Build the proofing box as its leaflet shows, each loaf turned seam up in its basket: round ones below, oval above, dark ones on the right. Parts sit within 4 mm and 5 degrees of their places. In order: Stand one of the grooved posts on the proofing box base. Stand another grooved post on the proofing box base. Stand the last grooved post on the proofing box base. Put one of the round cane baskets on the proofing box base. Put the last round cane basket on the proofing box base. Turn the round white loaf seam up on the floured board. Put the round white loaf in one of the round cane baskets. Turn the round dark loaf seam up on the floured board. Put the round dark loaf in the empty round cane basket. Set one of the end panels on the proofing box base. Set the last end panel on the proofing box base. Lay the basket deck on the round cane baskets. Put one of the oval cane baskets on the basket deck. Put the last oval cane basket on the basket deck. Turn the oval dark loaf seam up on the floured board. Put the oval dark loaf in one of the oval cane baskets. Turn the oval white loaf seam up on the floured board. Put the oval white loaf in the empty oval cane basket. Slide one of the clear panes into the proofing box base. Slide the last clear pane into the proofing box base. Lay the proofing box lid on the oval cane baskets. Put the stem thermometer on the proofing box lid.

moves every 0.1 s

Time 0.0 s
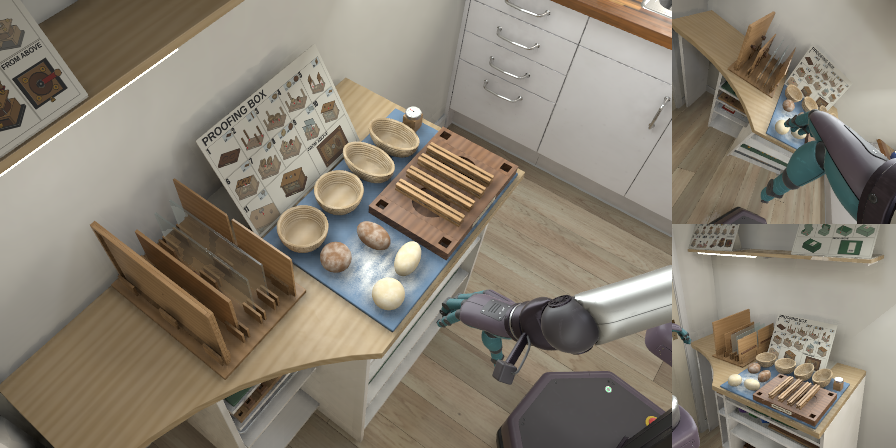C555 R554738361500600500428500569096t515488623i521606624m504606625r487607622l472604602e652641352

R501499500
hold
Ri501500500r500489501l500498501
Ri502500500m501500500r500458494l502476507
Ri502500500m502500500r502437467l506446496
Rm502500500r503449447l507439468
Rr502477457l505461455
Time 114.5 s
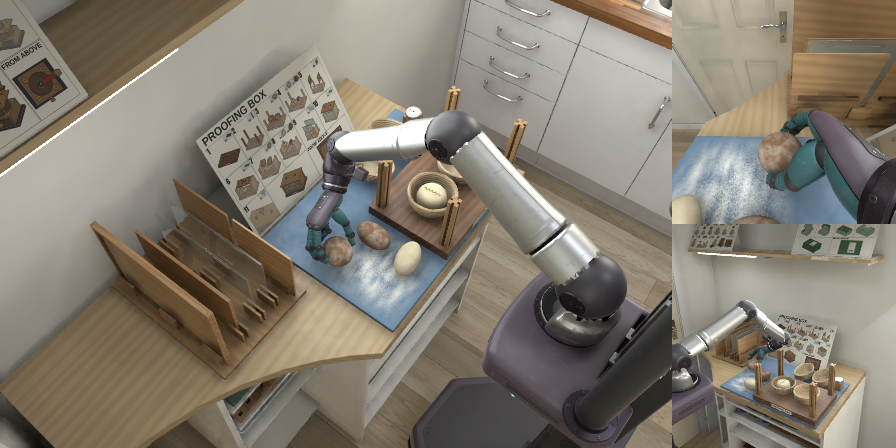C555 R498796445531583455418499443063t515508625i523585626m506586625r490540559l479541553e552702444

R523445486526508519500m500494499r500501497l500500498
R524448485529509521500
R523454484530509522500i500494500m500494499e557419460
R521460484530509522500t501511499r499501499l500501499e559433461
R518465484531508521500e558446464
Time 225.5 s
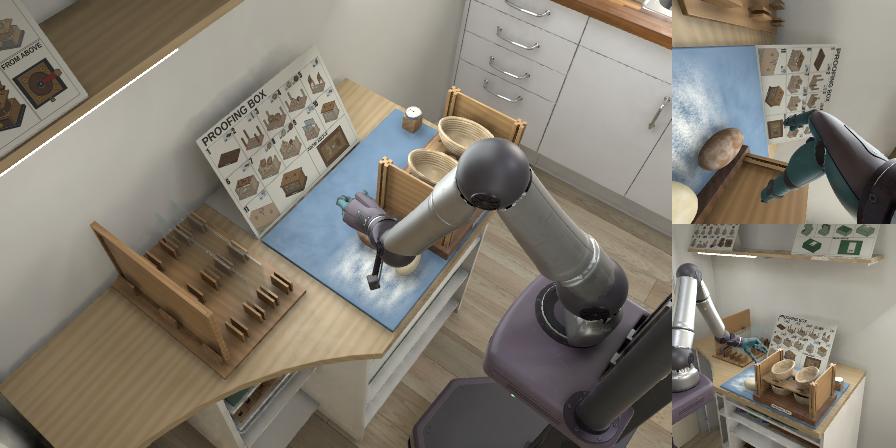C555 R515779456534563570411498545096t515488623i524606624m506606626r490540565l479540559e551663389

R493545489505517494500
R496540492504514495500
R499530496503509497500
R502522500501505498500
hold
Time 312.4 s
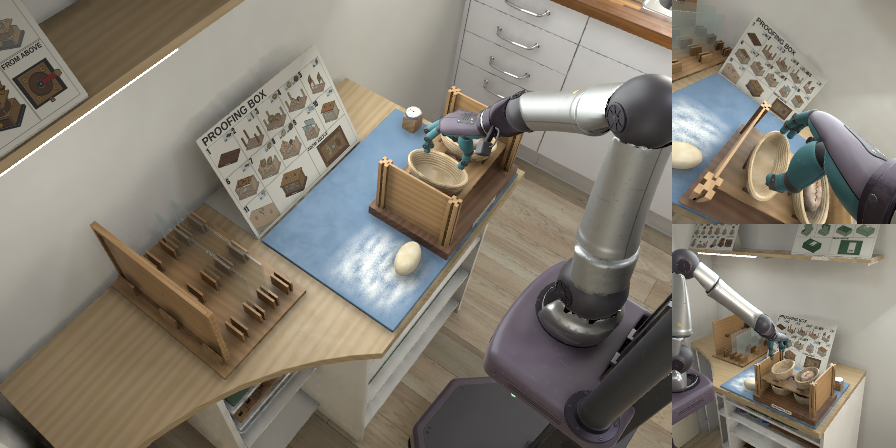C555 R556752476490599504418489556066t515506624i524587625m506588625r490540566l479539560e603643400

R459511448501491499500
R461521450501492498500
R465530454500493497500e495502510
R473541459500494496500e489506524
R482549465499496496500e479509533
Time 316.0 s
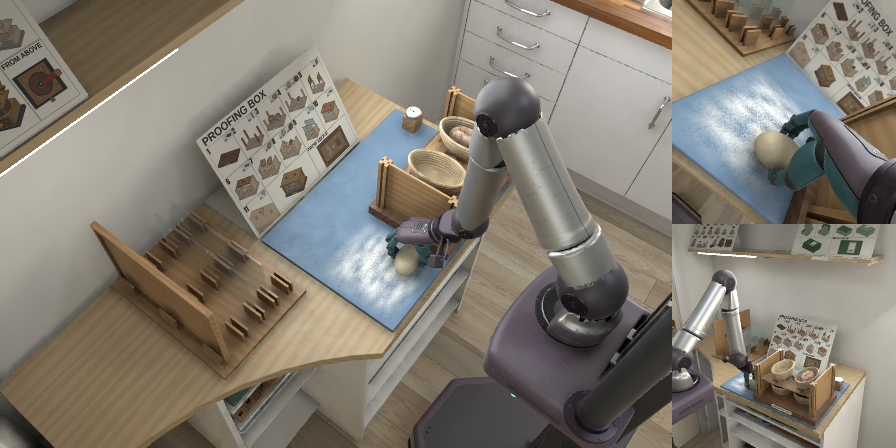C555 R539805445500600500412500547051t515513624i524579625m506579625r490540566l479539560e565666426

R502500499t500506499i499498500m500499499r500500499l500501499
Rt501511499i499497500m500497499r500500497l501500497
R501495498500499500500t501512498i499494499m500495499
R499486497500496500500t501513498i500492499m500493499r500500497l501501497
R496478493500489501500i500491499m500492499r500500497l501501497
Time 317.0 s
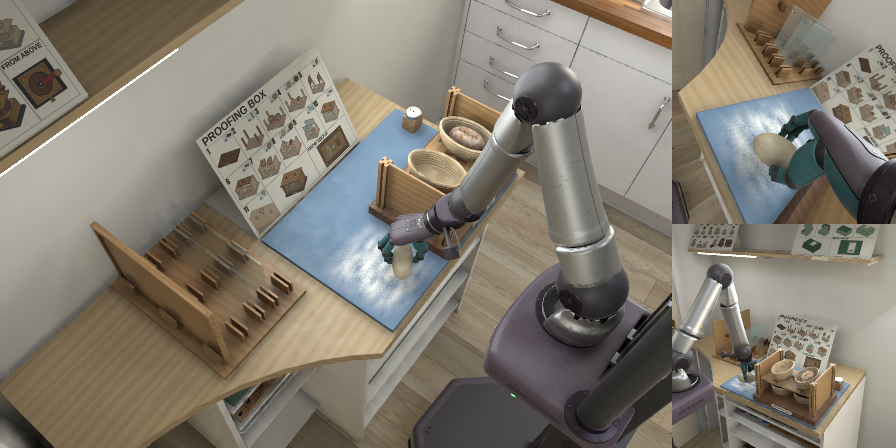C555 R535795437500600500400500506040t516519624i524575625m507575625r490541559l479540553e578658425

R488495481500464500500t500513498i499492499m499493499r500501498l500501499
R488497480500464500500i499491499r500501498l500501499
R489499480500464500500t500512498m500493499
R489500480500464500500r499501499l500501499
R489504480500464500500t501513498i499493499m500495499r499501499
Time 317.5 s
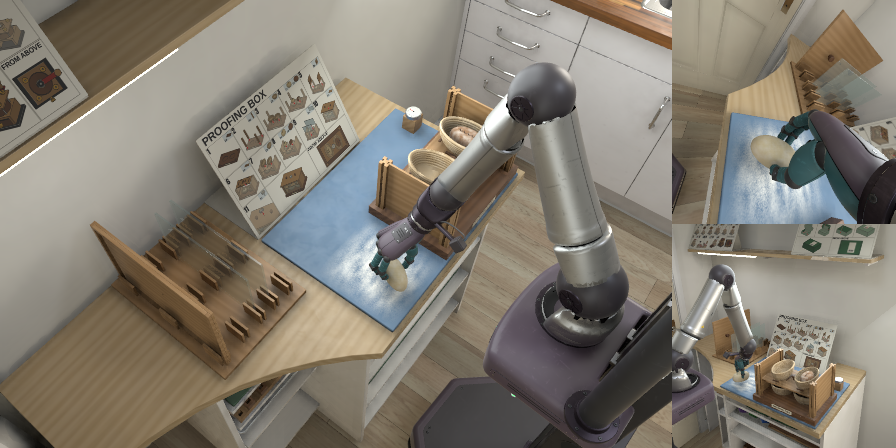C555 R529794430500600500410500456038t515520624i524572625m506572625r490542556l478541551e577660426

R489508480500464500500
R489514482500466500500
R489519484500468500500
R491521487499475500500
R494522491499483500500
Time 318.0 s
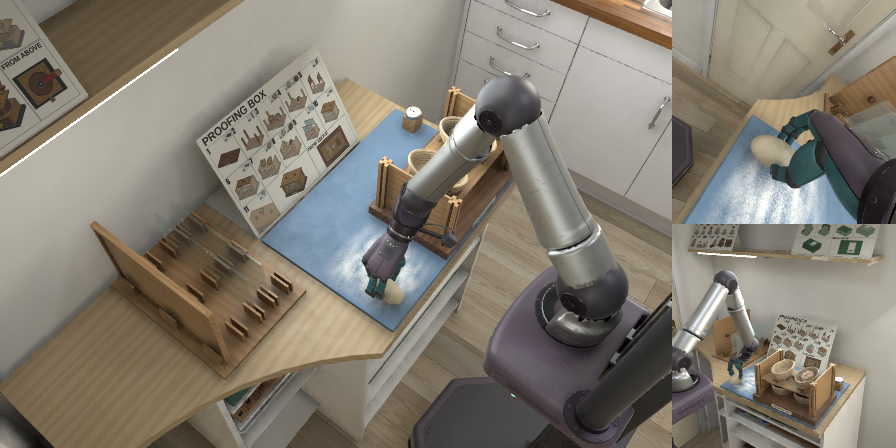C555 R525801423500600500438500422037t515520624i523573625m506573625r490543556l478542551e566667428

R497517495500491500500
R500511498
hold
hold
hold
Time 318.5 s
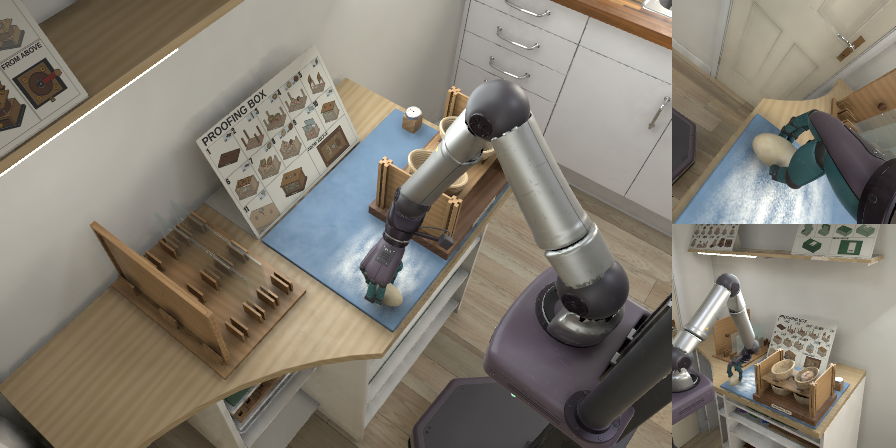C555 R524804422500600500442500418037t515519624i523572625m506572625r490543556l478542551e562670429

R501503499
R501503499500500500500t501510498i500496499m500497499
Rt500503500i500498500m500499500
Rt500499500i500501500m500501500
Rt500497500i500503500m500503500
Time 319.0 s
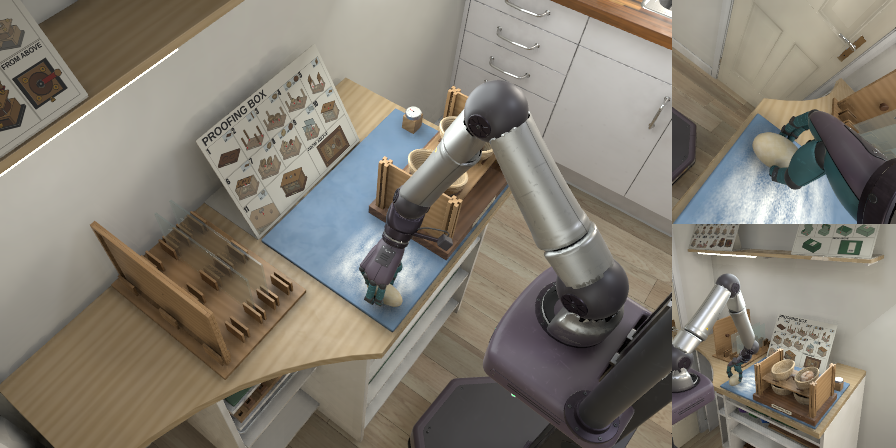C555 R524805422500600500443500418041t515517624i524574625m506573625r490543556l478542551e562671429

Rt500496500i500505500m500505500
Rt501486500i500516500m500516500r500500503l500498504
Rt501485500i500514500r500499504l500499503
Rt500491500i500509500m500509500r500498507l501498506
Rt500499500i500501500l501499504
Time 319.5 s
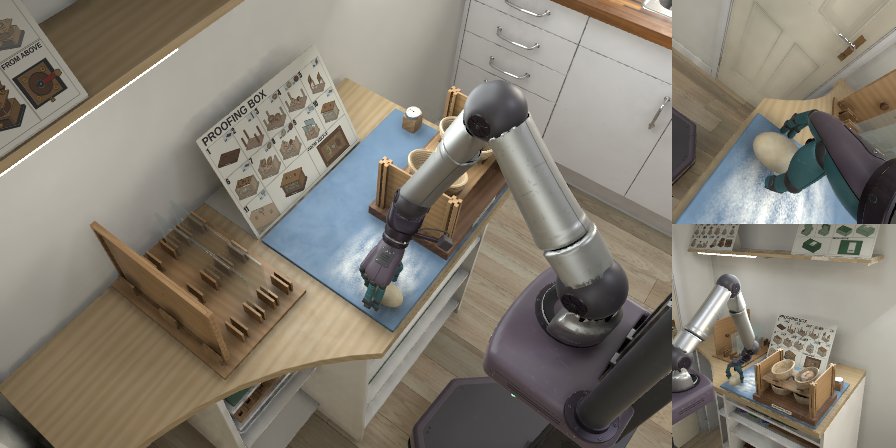C555 R524805422500600500442500418071t515503625i524589626m506589625r490541562l478540556e562671430

Rr500501503l500500503
R501498500t500502500r500500502l500500502
R501489500r500500502
R501478500r500499502
R501472500l501500501
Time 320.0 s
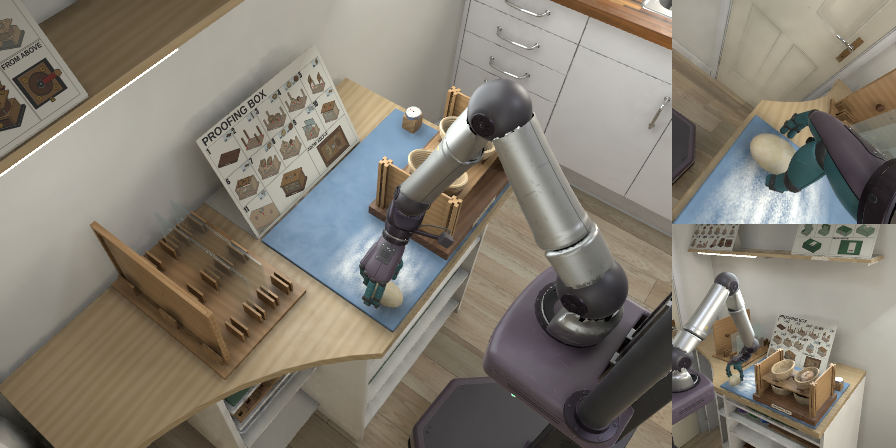C555 R524801422500600500442500418068t515505625i524588626m506589625r490541565l478539559e563669428

R502473500
R501481500
hold
hold
hold
hold
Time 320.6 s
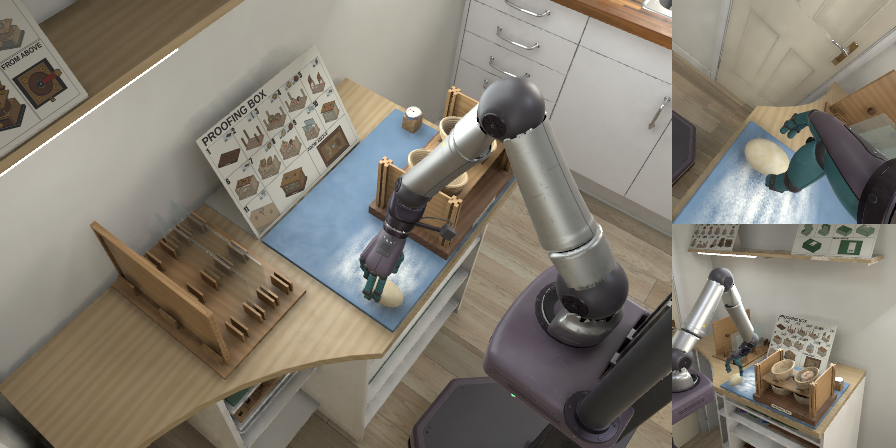C555 R524795422500600500442500418068t515505625i524588626m506589625r490540566l479539559e566664423

R496500504502504502500t500488500i500512500m500513500
R489501509505509505500t500483498i500515499m500518500e508499506
R481502516510516509500i500512499
R477502520513521511500i500507499
R480502518513521511500
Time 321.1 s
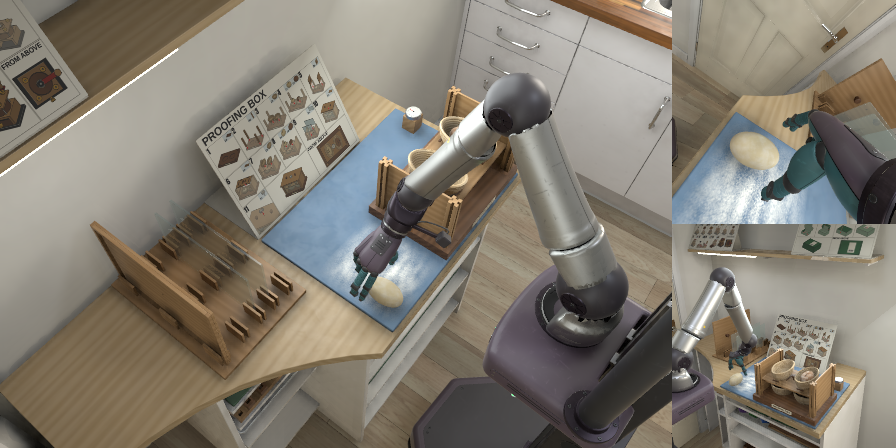C555 R518796426492599509431501428096t515489623i524605625m506606625r490540566l479539559e569664426

R485501515512519509500e521502520
R490501511510516508500e521504521
R492501509510514507500e514505516
R493501506510514507500e496501498
R494500505510515507500
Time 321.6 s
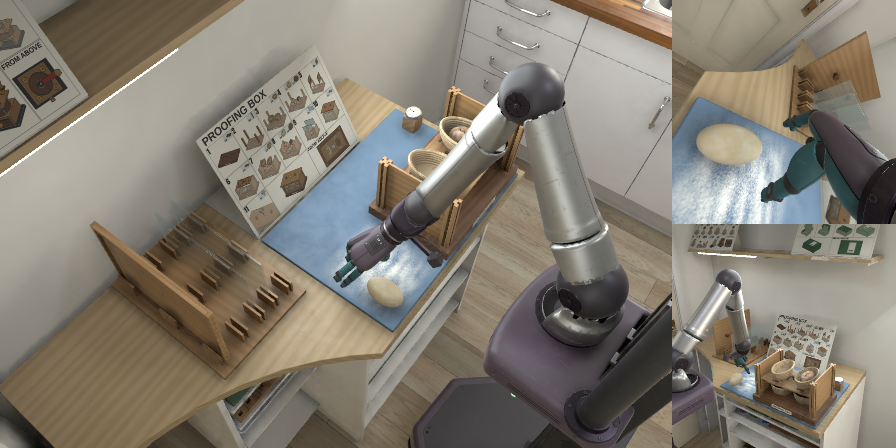C555 R512797432485596525417501445096t515488623i524604625m506606625r490540566l479539559e575665432

R494500505511515507500
R494498504513517507500
R495497500516520506500
R495494496518523506500
R496492491520525504500
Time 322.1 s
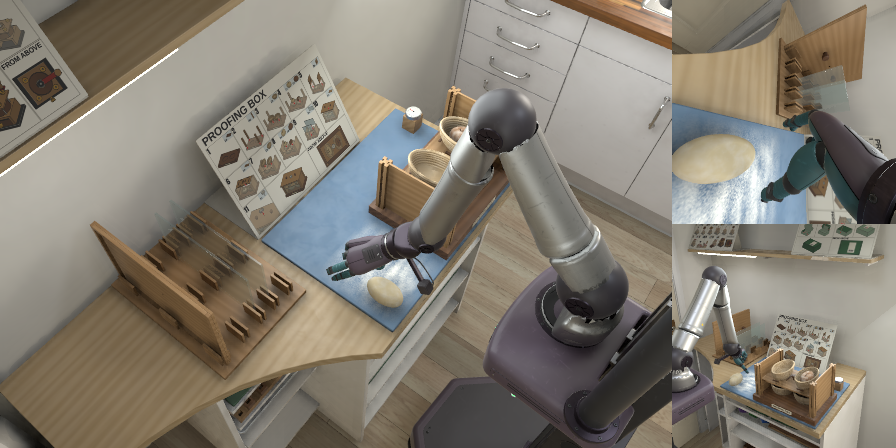C555 R509796433485588546405500469096t515488623i524604625m506606625r490540566l479539559e559663413

R497490488521526503500
R498489484521527502500
R500488482521528501500e475511415
R501490479520529499500e481515419
R503492477520529498500e485520428
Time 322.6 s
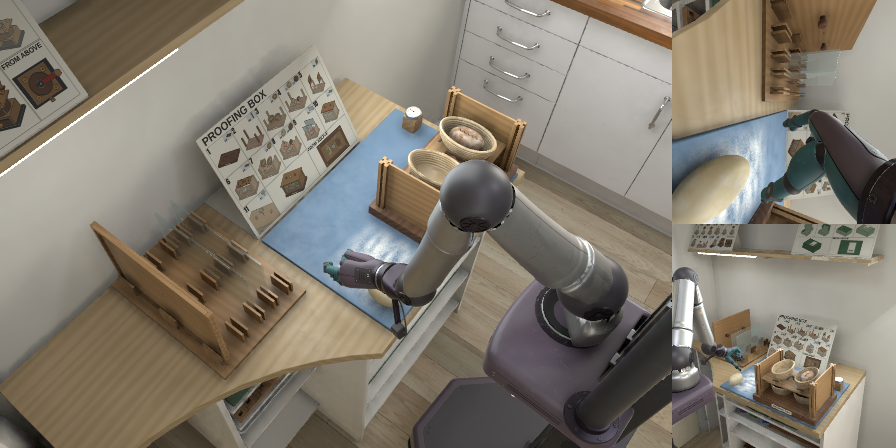C555 R508791428505571571400500507096t515488623i524604625m506606625r490540566l479539559e547666380

R506497474519530496500e485525439
R510502472519531495500e482531452
R515507471518531494500
R519513472516530493500
R520516477513525493500
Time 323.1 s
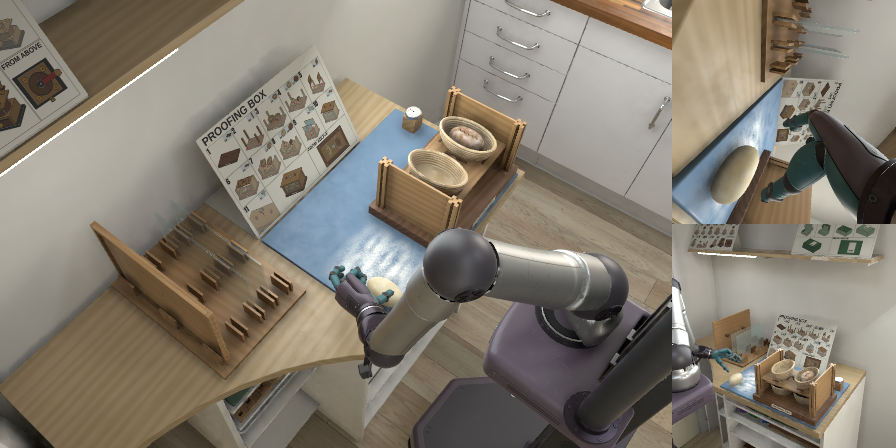C555 R513791418540550577412499547096t515488623i524604625m506606625r490540566l479539559e540678361

R518518486509518494500
R514515494505511496500
hold
hold
hold
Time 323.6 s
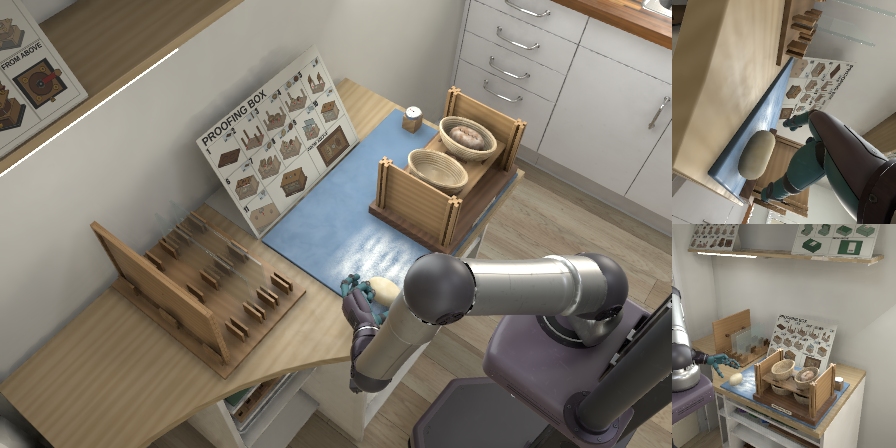C555 R519796414555541573421499561096t515488623i524604625m506606625r490540566l479539559e535687359

hold
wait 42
R505506505
R509513509
R512518513
R513520513
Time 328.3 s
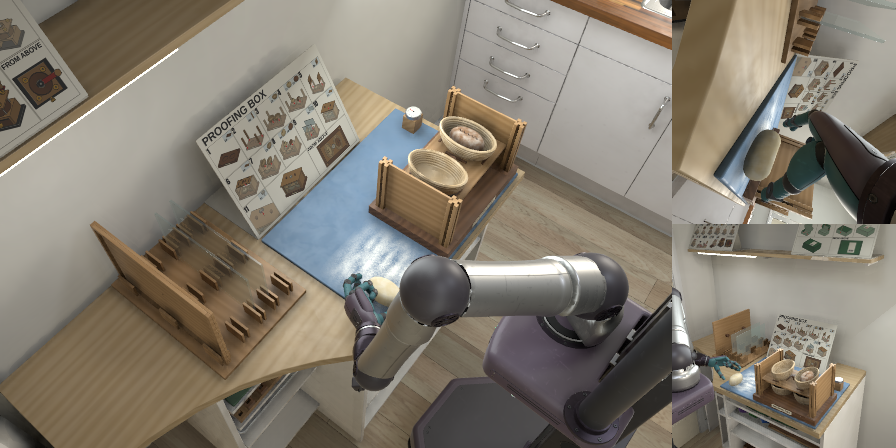C555 R521800417555541573421499561096t515488623i524604625m506606625r490540566l479539559e533690359

R512519512
R510517511
R507511507
hold
hold
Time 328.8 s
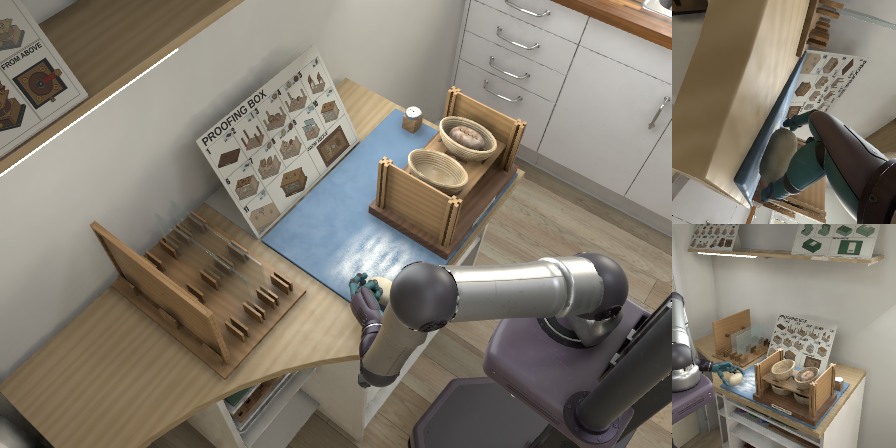C555 R524806421555541573421499561096t515488623i524604625m506606625r490540566l479539559e531695360

R502500501
hold
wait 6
Rt500518502i500488501m500488500
hold
Rt500516501i500489500m500488500
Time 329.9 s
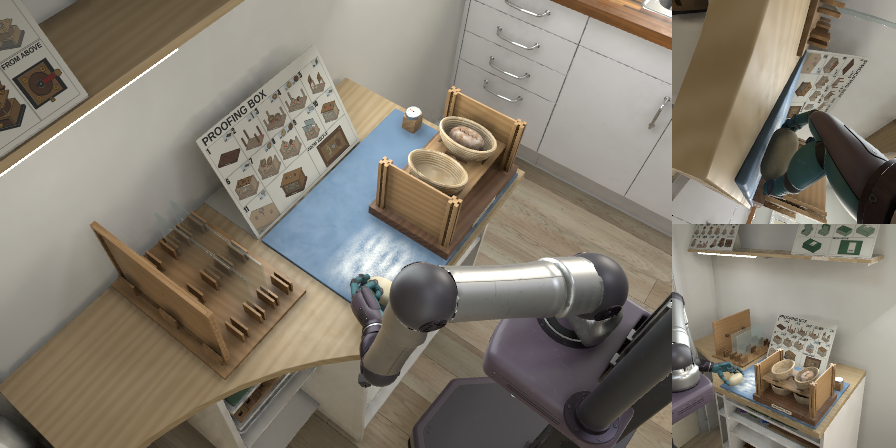C555 R524806421555541573421499561086t515497624i524598626m506598625r490540566l479539559e530695360

Rt500503501i500501500m500499500
Rt500508501i499498501m500497500r500500499l500500499
Rt501513501i499495501m500495500r500500497l500500497
Rt501515501i499493501m500493500
Rr500500497
Rt501515501i499493501m500492500r500500497l501501498
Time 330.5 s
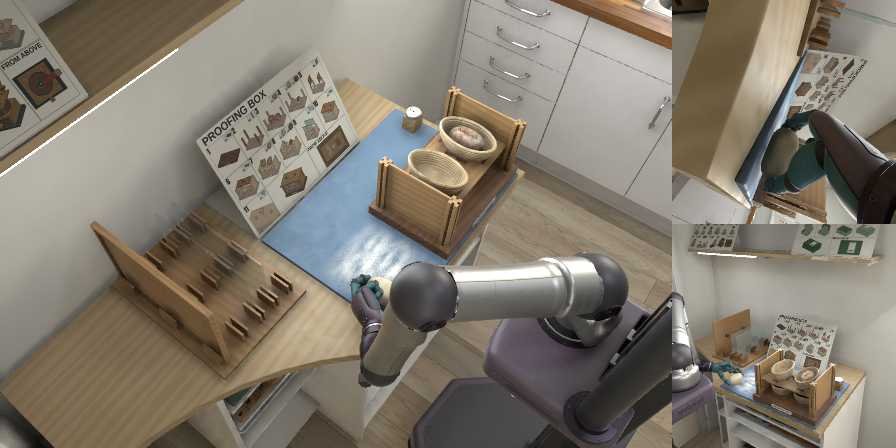C555 R524806421555541573421499561081t515500624i524596626m506596625r490540562l479540556e530695360

Rl501501498
Rr500500497l501501498
Rl500500498
R501497500499500502500r500501497l500500498
R501493500496500504500e506487499
R502489500493500507500t500513500r500501498l500501498
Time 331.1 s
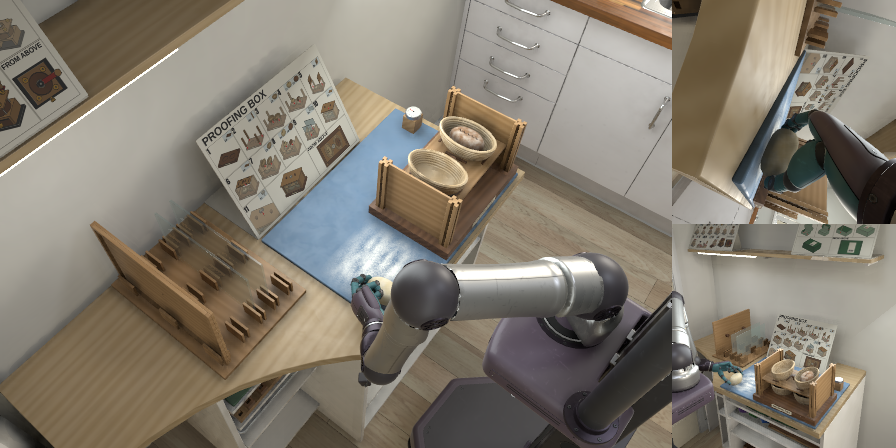C555 R524806421555543572421499561078t516502625i523595626m506595625r490541558l479540553e531694360

R502487500489500510500i500494501m500493500r500501498
R503487501485501513500t499512500i500493501
R502489502482501517500
R502491502479501519500
R503493502478501520500
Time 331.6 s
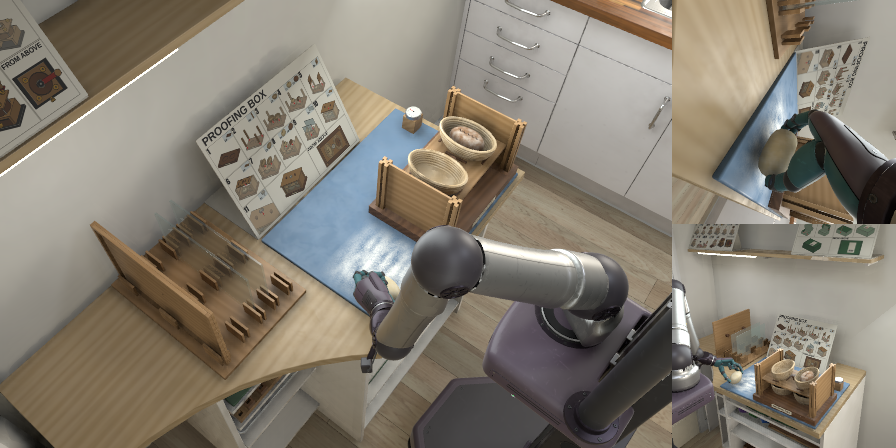C555 R523802421543569558422497562074t515504625i524593626m506593625r490542556l478541551e538680365

R504493502477501520500
R504494502477501521500
R504494502477501521500t499511500i500493500m500494500r500501499l500501500
R505495502477501520500
R505495502477501520500
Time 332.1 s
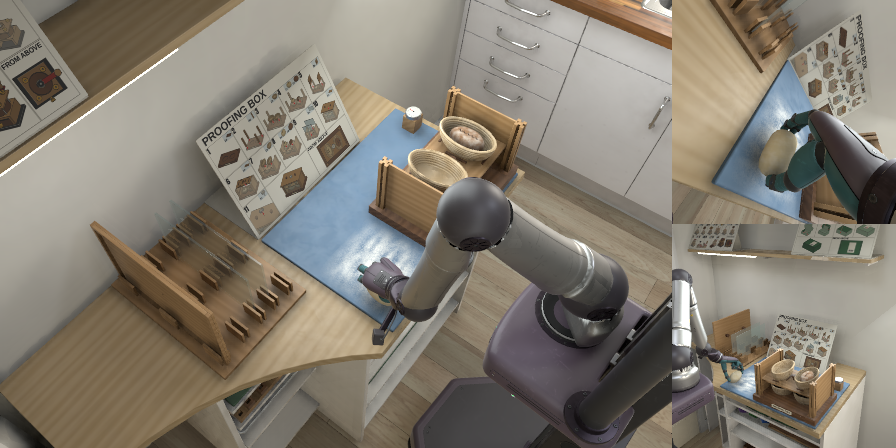C555 R523801421520593530423496564072t515505625i524592626m507592625r490543556l478542551e546667377

R505496502477501520500t500512500m499494500
R505497503477501521500
R504498503476501521500
R504498502476501521500
R503498502476501521500
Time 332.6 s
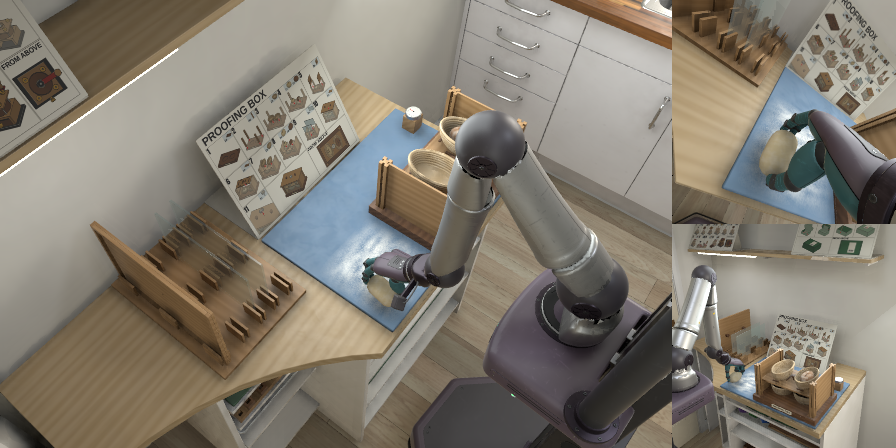C555 R524801421494600498426497567070t515506625i524591626m505591625r490543556l478542551e555663405

R504499502476501522500
R503500503477501522500
R503500503477501522500
R503500502476501522500t501512499i499494500m501494499
R503501502477501521500
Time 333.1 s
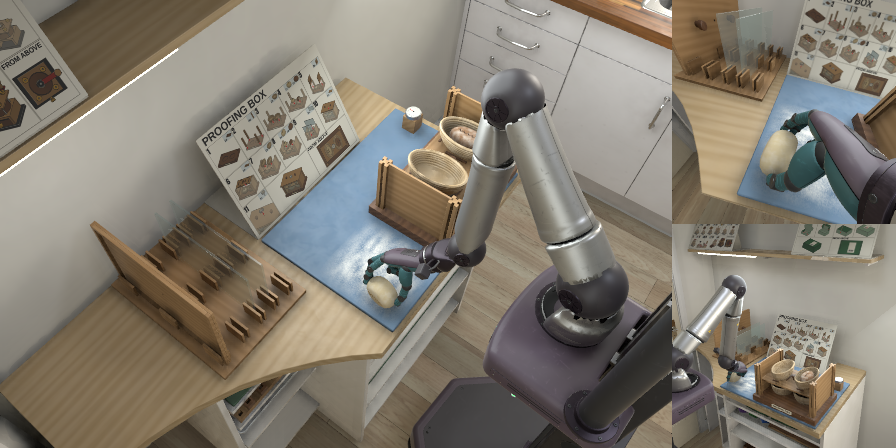C555 R524801421469590469427498568070t514506625i524591626m506591625r490543556l478542551e570671436

R503502502478501521500
R502503503481501518500
R501505502485501514500
R501507502489501511500
R501508500491500508500
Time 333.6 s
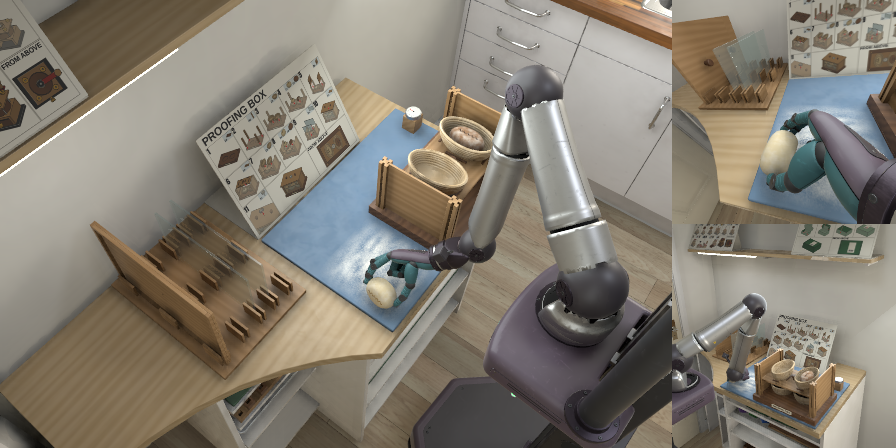C555 R524802421450570449428500570069t514507624i524590626m506591625r490543556l478542551e586686456

R501506500494500506500
hold
R501501499
hold
hold
hold
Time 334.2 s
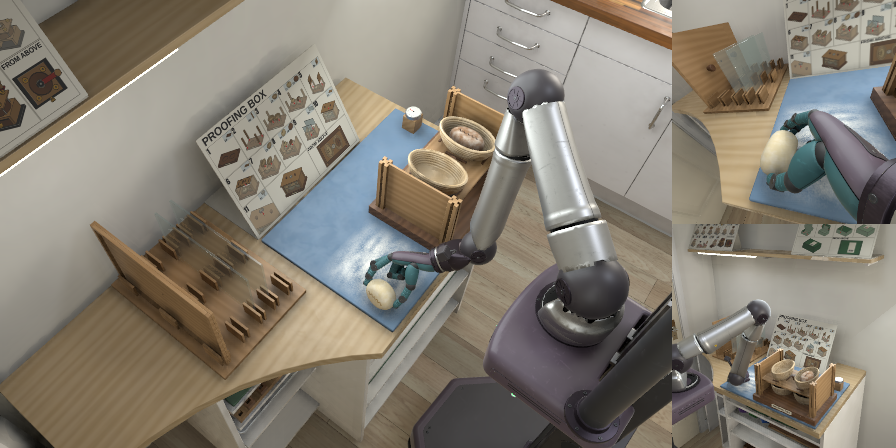C555 R524804420447565445428500570068t514507624i524590626m506591625r490543556l478542551e589692459

Rt501506500i500497500m500497500
Rt500499500i500500501m500500501
Rt500498500i500502500m500502500
Rt500496500i500504500m500504500
R501500500t500487500i500510499m500511499r500499502l500499501
Rt501482498i500513498m500514500r500498506l501498505
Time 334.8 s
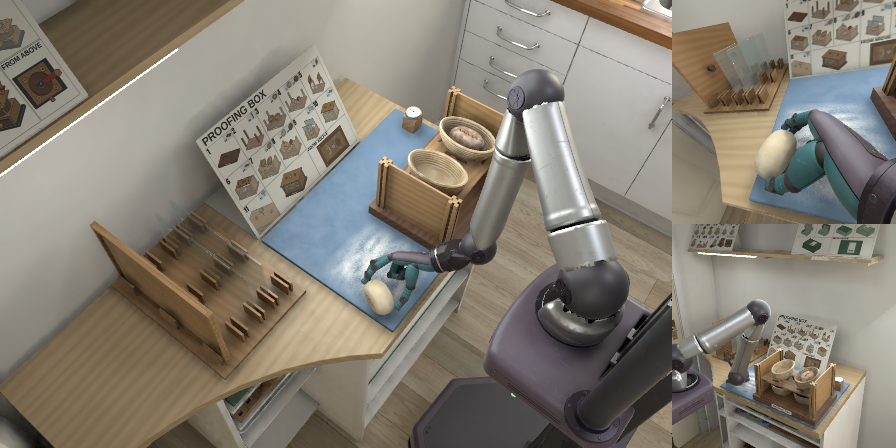C555 R524804420447565445428500570080t514501625i524596626m506596625r490542556l478542551e589692459

Rt501487498r500499504l500499503
Rr500499503l501498505
Rr500499505l500499504
hold
Rr500500504l500500502
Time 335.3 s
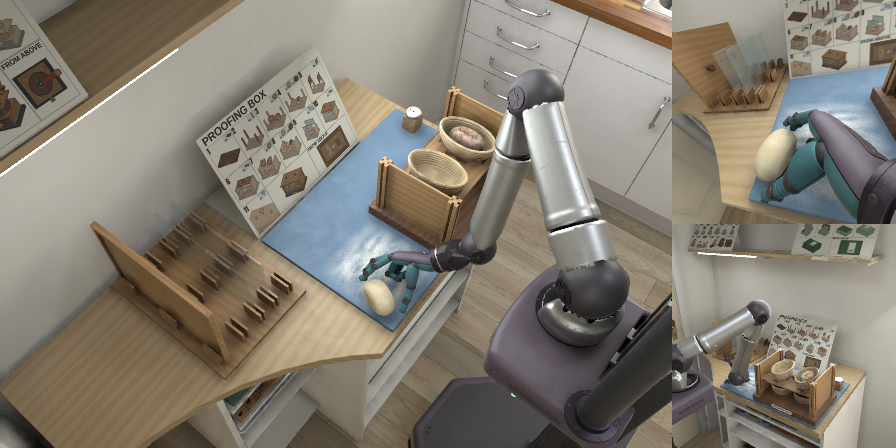C555 R524804421447565445428500570096t515488623i524605624m506607625r490540565l478539559e589692459

hold
Rl501500501
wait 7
R502496500
R503489502
R505481504
R507476506
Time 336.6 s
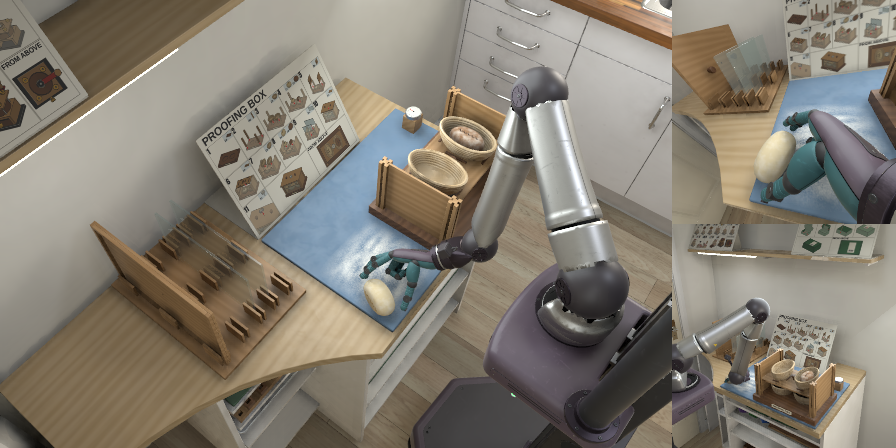C555 R524801421447565445428500570096t515488623i524605624m506607625r490540566l479539559e590689458

R508475506
R507478506
R505484503
R503490502
hold
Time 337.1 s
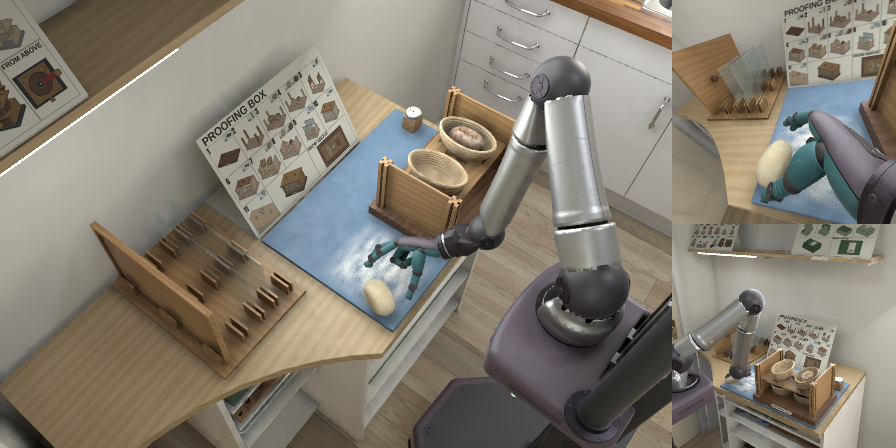C555 R527793424447565445428500570096t515488623i524605624m506607625r490540566l479539559e595680454

hold
hold
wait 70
R491497502504502497500
R480494505509503493500
R468490506516505487500
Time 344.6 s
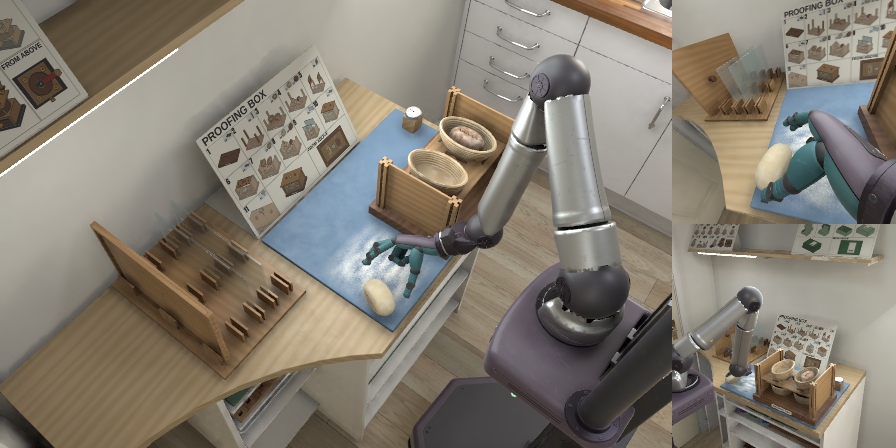C555 R524792425448568448429500571096t515488623i524605624m506607625r490540566l479539559e592677451

R462488505521507482500
R464487500523508480500
R470488494523508479500
R479489489522508480500e455468415
R487491485520508480500e465477422
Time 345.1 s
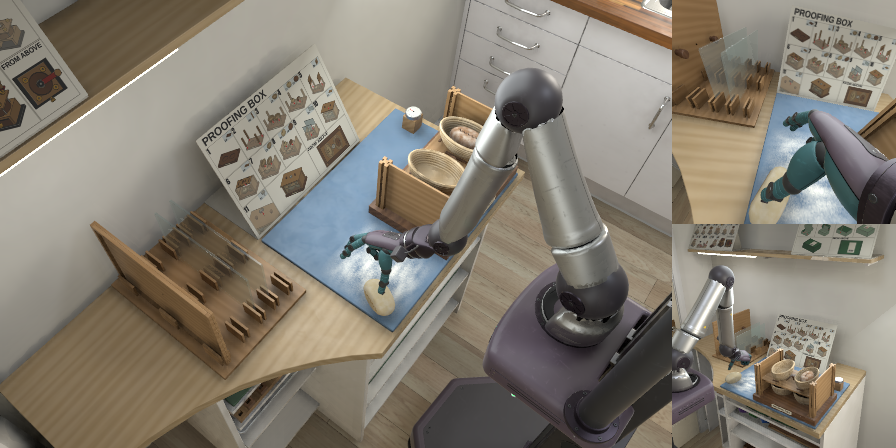C555 R511789426465591477436495576096t515488623i524605624m506607625r490540566l479539559e570660422

R493494483519508480500e471484425
R496495482519507479500e474489424
R497495482518507479500
R497495483518507479500
R497494484518507479500e483504449
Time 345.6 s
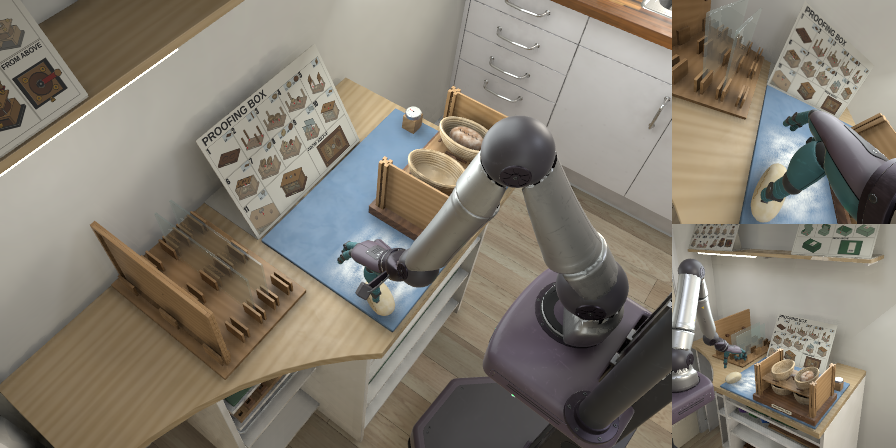C555 R510788420491599505442490581096t515488623i524605624m506607625r490540566l479539559e561656392

R497495485518507477500e483509466
R499496486518508474500e479514477
R500498486519509471500
R502503486519509470500
R505508487519509469500
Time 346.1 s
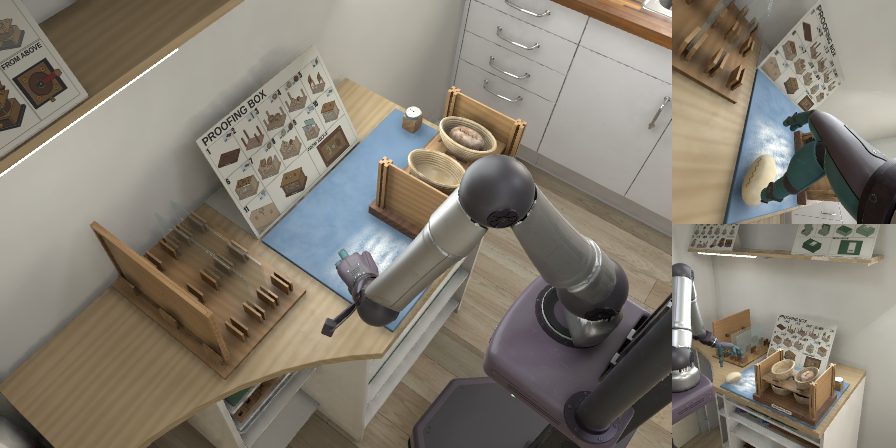C555 R509786416522593529447487584096t515488623i524605624m506607625r490540566l479539559e552662381

R508513490518509469500
R510517492517508471500
R511520496514507477500
R511521500510504484500
R509516502506503491500
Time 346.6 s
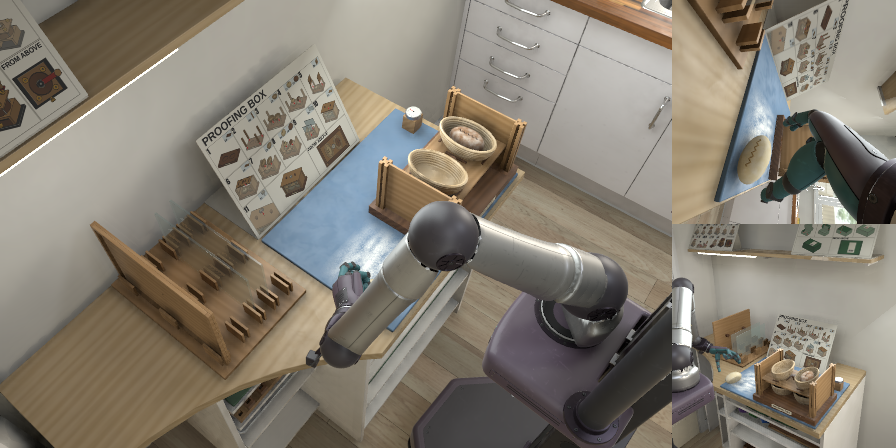C555 R514792413560566545451486586096t515488623i524605624m506607625r490540566l479539559e536679375

hold
hold
hold
R502500500
hold
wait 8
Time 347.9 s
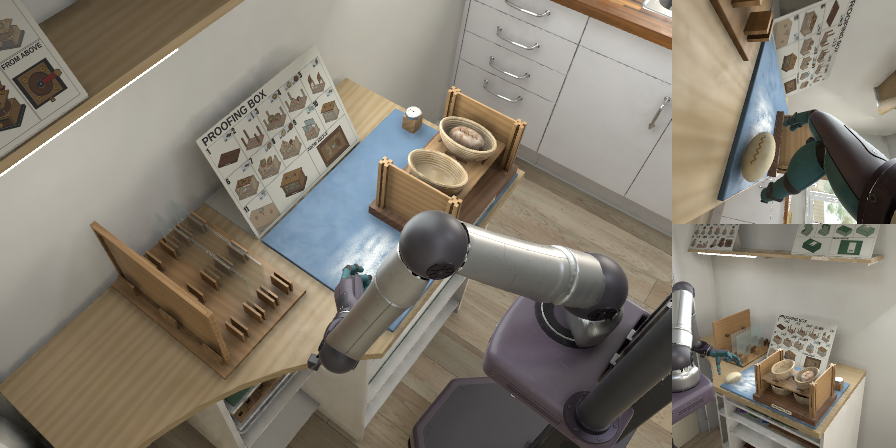C555 R515794414563563546452485587096t515488623i524605624m506607625r490540566l479539559e534683374

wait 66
R504507503500499499500
R508515506499499497500
R511521508
R512523508
R512521507500500499500e491516498
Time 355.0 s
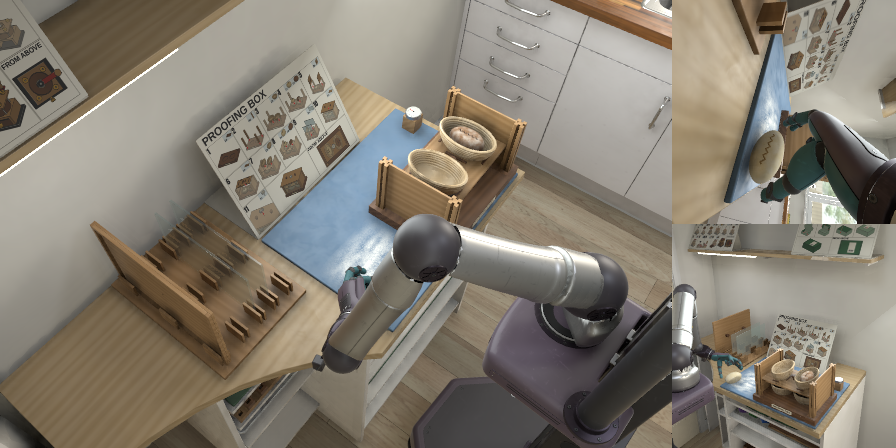C555 R518800416564561546451487586096t515488623i524605624m506607625r490540566l479539559e532687375

R510518506
R508512504
hold
hold
hold
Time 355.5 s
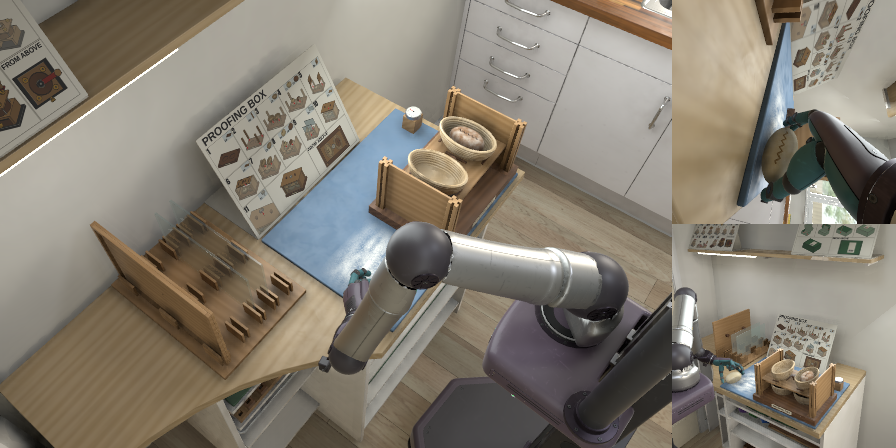C555 R520805418565561546451488586096t515488623i524605624m506607625r490540566l479539559e530690375

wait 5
Rt500518502i500484501m500488500
Rt500519502
Rt500516501i500486501m500488500
Rt500504501i499497501m501500500
Rt500507501i499494501m500497500r500500499l500500499
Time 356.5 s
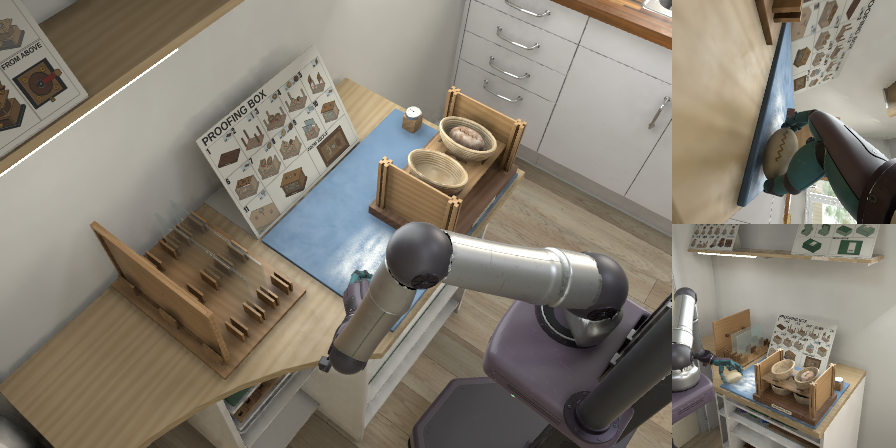C555 R520805418565561546451488586084t515498624i525596625m506598625r490540566l479539559e530690375

Rt500512501i499492501m500495500r500500497l500500497
Rt500516501i499491501m500493500
Rt500515501r500500497l501500497
Rt500515501i499490501m500493500r500500497l501501498
Rl501501498
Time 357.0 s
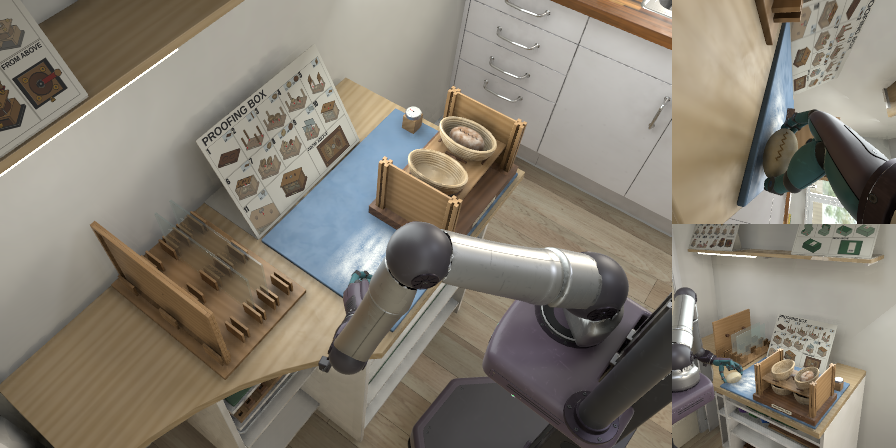C555 R520805418565561546451487586079t515501624i524594625m506596625r491540561l479540555e530690375

Rr499500497l500500498
hold
R501497501499500501500r500501497l500500498
R502492501496499504500
R503489502492497508500
R505488503488495513500r499501498l500501499
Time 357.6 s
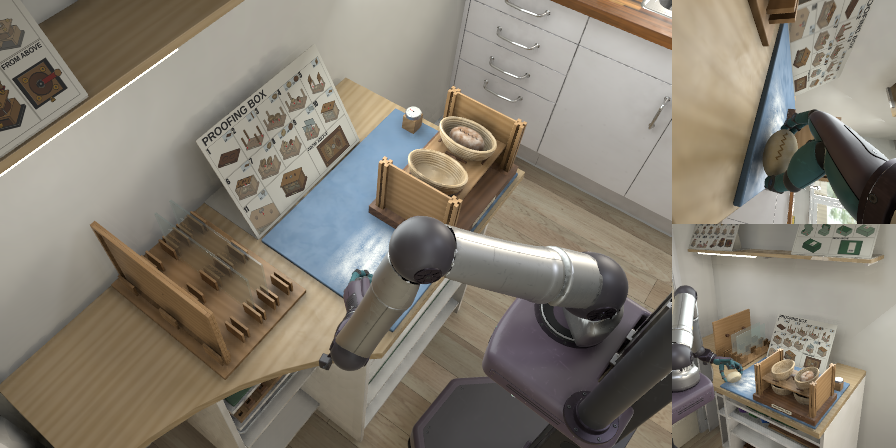C555 R520804418562565544450489586075t515503625i524592626m506594625r491541558l479540553e531687376

R506490504485493517500
R506492505483492519500t500512500i499492500m500494500r499501499l500501499
R506493505481492520500
R507494505480492521500
R507495505480492521500
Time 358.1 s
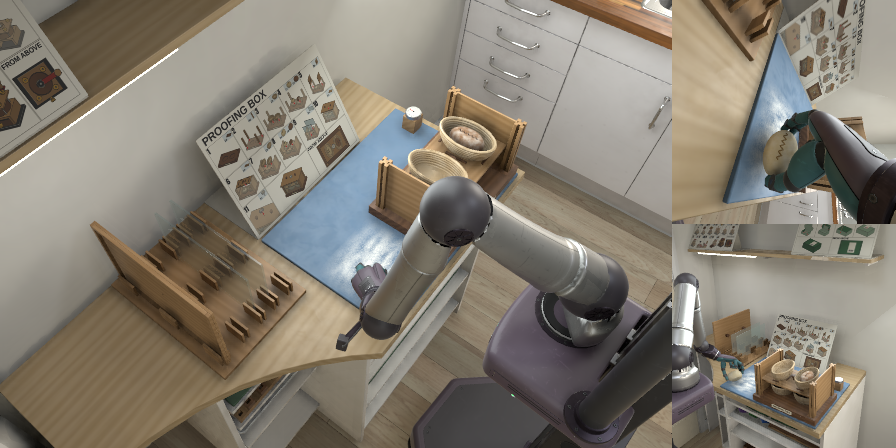C555 R521802420538587531443496582073t516504625i524591625m506593625r490542556l478541551e542671383

R508496505480492521500
R509497505480492521500e526480530
R510498505479492521500e528485552
R510499505479492521500t499512500i500491501m500493500r500501499e531491570
R509499506479492521500e536498583
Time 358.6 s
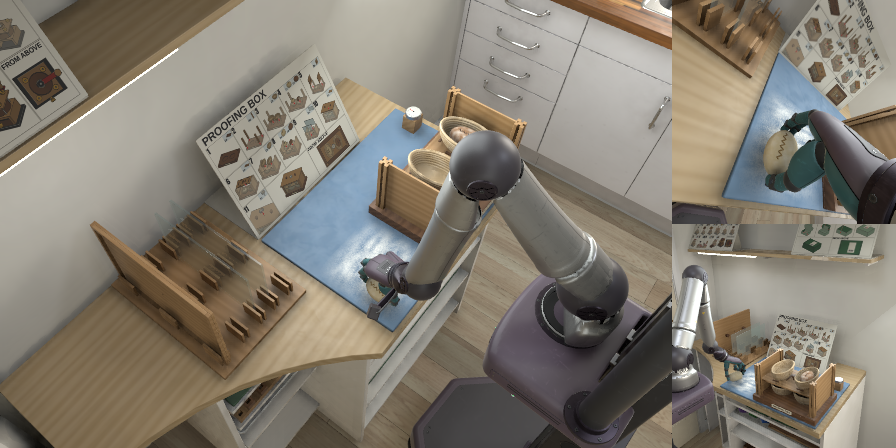C555 R523801421509599506434501575071t515505625i524590625m506592626r490542556l478541551e553663398

R507499505479491522500e542506589
R506499505479491522500e551515591
R505499505479492523500
R505500506480492523500
R504501506481493522500t502512500
